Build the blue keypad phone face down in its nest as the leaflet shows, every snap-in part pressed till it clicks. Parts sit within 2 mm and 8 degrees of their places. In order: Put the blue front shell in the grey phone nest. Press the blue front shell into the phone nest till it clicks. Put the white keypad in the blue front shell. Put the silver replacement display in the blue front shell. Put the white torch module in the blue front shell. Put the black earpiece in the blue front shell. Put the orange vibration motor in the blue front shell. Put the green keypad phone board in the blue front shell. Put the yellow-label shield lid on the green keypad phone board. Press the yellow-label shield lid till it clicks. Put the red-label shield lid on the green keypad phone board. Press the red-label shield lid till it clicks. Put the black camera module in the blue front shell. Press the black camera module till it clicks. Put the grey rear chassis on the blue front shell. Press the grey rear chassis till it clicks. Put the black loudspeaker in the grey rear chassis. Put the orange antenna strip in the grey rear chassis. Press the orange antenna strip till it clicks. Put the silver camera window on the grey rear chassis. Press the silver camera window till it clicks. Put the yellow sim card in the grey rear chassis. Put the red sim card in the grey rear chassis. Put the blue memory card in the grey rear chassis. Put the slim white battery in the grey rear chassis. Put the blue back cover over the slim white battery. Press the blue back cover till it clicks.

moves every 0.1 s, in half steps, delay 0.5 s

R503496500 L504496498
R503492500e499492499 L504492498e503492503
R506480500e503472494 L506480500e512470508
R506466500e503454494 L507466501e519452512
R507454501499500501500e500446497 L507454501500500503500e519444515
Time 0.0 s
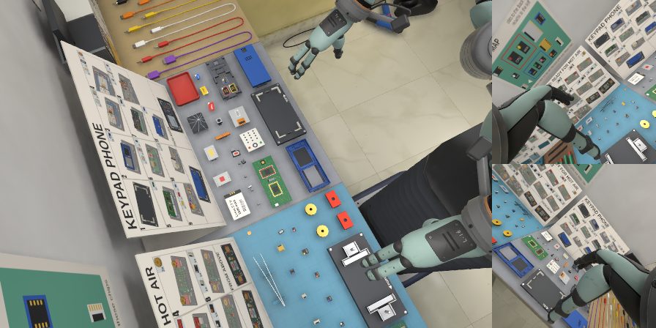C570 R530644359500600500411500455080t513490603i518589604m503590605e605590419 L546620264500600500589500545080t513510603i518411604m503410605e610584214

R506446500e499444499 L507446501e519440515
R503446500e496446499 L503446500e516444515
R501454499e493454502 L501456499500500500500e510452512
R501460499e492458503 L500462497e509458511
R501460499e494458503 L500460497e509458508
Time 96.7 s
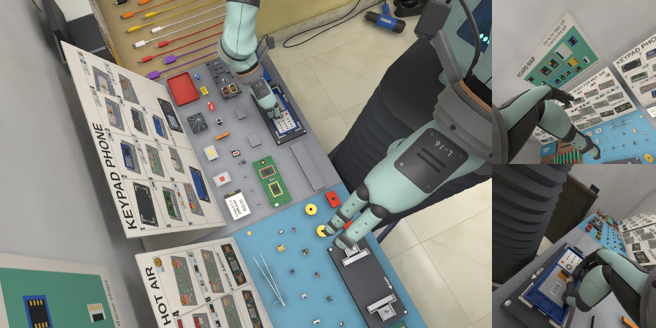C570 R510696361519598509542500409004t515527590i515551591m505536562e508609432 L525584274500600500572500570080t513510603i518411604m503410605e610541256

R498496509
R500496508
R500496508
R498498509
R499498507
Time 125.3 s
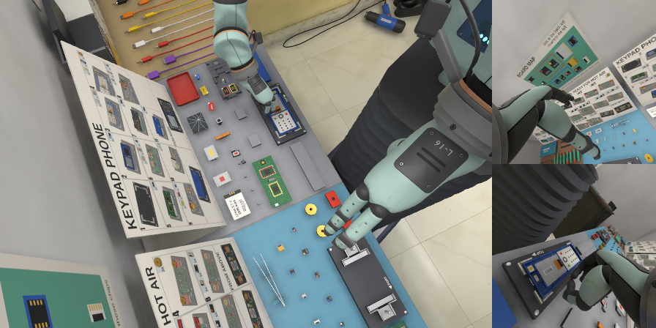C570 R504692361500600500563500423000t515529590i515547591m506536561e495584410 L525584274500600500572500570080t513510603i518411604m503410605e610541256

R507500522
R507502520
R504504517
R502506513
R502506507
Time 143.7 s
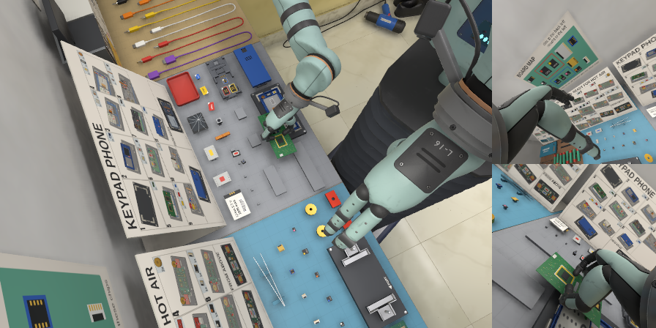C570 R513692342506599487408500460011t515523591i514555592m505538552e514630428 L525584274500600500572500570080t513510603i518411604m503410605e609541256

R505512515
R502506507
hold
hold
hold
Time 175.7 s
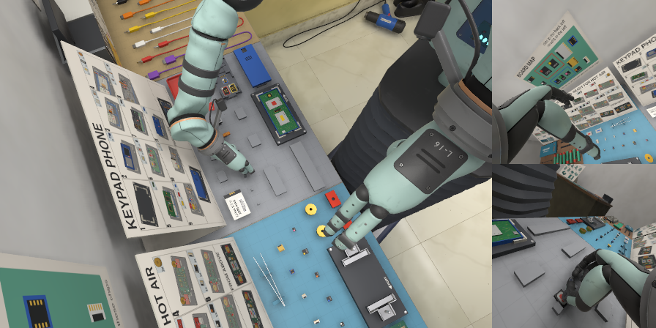C570 R491700326524595520565500424004t515528590i515552591m505536562e493603370 L525584274500600500572500570080t513510603i518411604m503410605e610541256

Rm500500498
Rt500502499i500498499m500500497
hold
Rm500500498
Rm500500498
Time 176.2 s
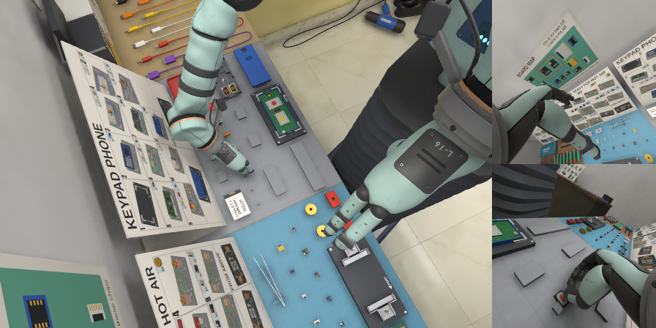C570 R491699326524595520565500424000t515530590i515548592m505536562e493603370 L525584274500600500572500570080t513510603i518411604m503410605e610541256

hold
R503492500
R503488500
R503486500
R503486500
R501482501
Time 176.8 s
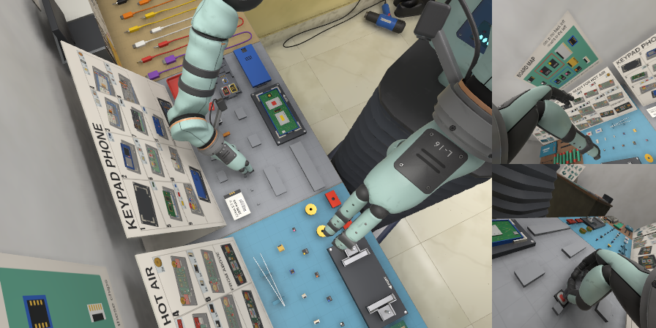C570 R491700326524595520565500424000t515530590i515548592m505537558e493603370 L525584274500600500572500570080t513510603i518411604m503410605e610541256

R503476503
R506472508
R508472515500502500500
R513480525500504500500
R514488532500506500500
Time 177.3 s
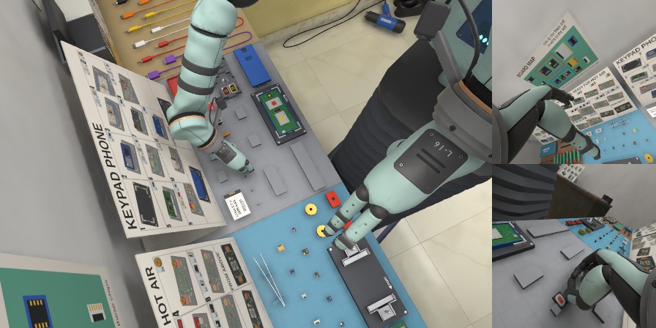C570 R491697326523595520565500424000t515530590i515548592m505536557e493601371 L525584274500600500572500570080t513510603i518411604m503410605e610541256

R516494536500506500500
R516496539500506500500
R519496547501508499500
R524496557501510499500
R527496565500512500500
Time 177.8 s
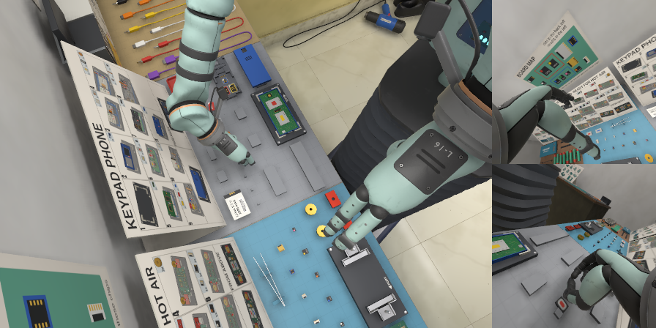C570 R493692329523595519564500423000t515530590i515548592m505536557e491595375 L525584273500600500572500570080t513510603i518411604m503410605e610541256

R529496569500512500500e505492572
R529496569500512500500e509496576
R527498568501512499500e512492565
R524498563501510499500e511492548
R522496553500510500500
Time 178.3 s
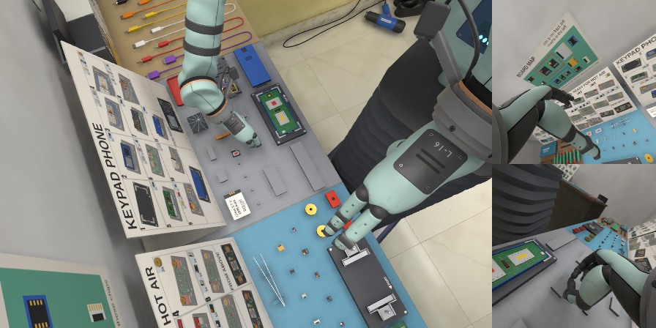C570 R497691342525595518558500419000t515530590i515548592m505536557e490590387 L525584273500600500572500570080t513510603i518411604m503410605e610541256

R518496543500508500500
R516498536501506499500
R514500532500506500500
R513504531500504500500
R510508522500504500500
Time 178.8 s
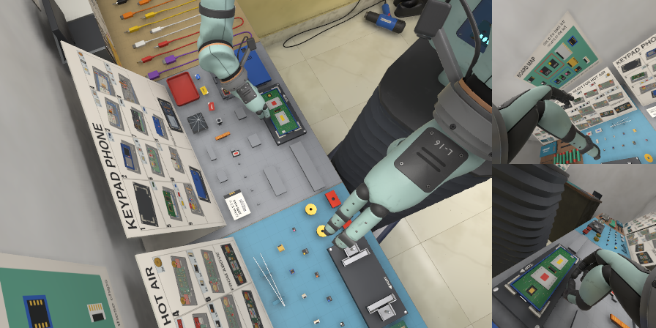C570 R504691360527595515548500412000t515530590i515548592m505536557e493587406 L525584274500600500572500570080t513510603i518411604m503410605e610541256

R508510512
hold
hold
R503496500
hold
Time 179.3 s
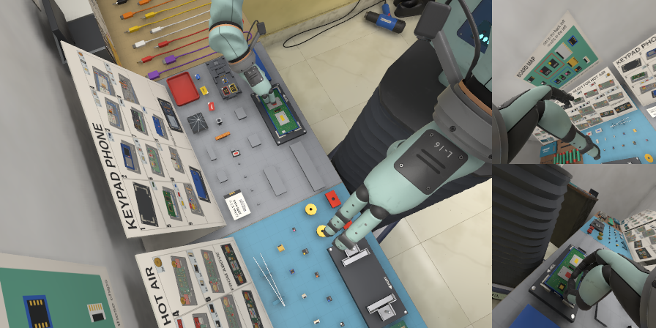C570 R508692370528595513543500410000t515530590i515548592m505536557e496586415 L525584273500600500572500570080t513510603i518411604m503410605e610541256

R501498501
R503500500500504500500
R503502500501508499500
R501502499
R503502497500502500500
R504500498
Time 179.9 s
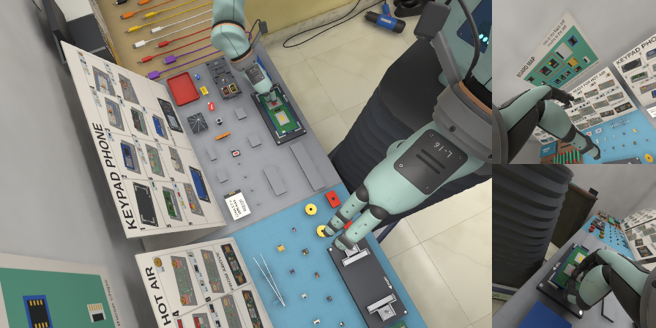C570 R509694372528595513542500409000t515530590i515548592m505536557e496587416 L525584273500600500572500570080t513510603i518411604m503410605e610541256

R503498500
R503498500t500501500i500499500
Rt500499500i500501500
Rt500498500i500502500
Rt500497500i500503500
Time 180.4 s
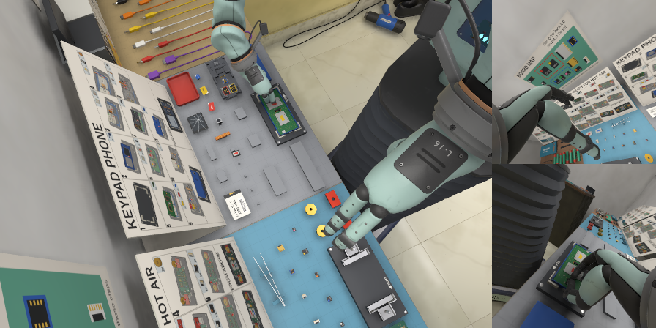C570 R509695372529595512538500407000t515530590i515548592m505536557e496589415 L525584274500600500572500570080t513510603i518411604m503410605e610541256

Ri499503500m500500502
Rm500500503
Rm500500502
Ri500501500m500500502
R499490499m500500502
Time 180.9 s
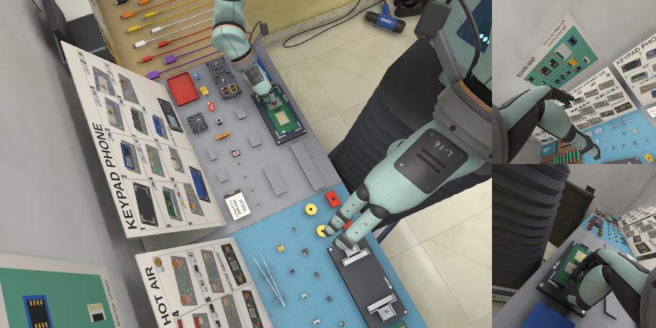C570 R509695372529595512538500407000t514530590i515548592m505536557e496589415 L525584274500600500572500570080t513510603i518411604m503410605e610541256

R493486496
R491486495m500500502
R491488495
R494492497
hold
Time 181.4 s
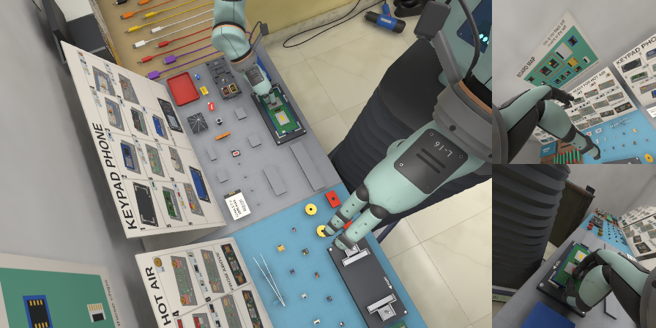C570 R509695372529595512538500408004t514527590i515552592m505536560e496589415 L525584274500600500572500570080t513510603i518411604m503410605e610541256

hold
R503496500
R503496500499500501500t500502500i500497500
R504496501495500509500t500504500i500495500
R509498502492498517500t500504500
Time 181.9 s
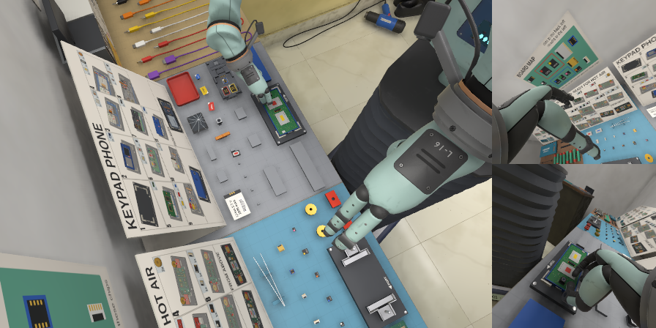C570 R506693371529595512538500408004t514527590i515552592m505536562e496587415 L525584273500600500572500570080t513510603i518411604m503410605e610541256

R514498505489496527500t500503500i501495500
R517500508485496535500t500503500i501495499
R514500505486496530500t500503500i501495499
R510498504491498519500t500503500
R504500501496498510500t500504500i500498500
R503504500t500500499i499500500
R503506500t500502499i500497499m500500499
